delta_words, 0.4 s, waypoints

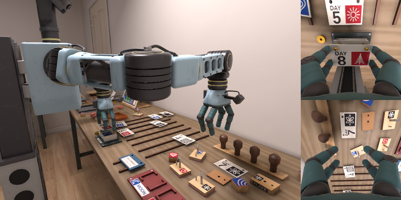R 213 231 570, 0 100 0, -87 0 -49, 55, tips 19 -36 131, 19 36 131, -19 36 131, -19 -36 131. L -212 285 770, 0 100 0, 50 0 -86, 85, tips 19 51 131, 19 -50 131, -19 -50 131, -19 51 131. Base. Camera 357, -1 22 98, 100 4 0

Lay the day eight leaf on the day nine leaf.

R right 0 open 1t500500500i500501500m500500500r500500500 L down 10 close 14t500492501i500512501m500511501r500490501 B500500500
